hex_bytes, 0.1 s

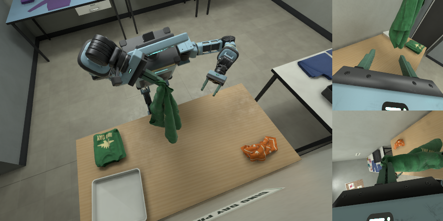R -57 426 360, 81 57 -15, -59 77 -23, 3. L 200 765 551, -54 32 -77, -82 0 57, 67. Base. Camera 1131, -6 87 49, 100 7 0

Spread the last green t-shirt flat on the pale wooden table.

7F57F37EC800800800F517638218627C1842801634800800800
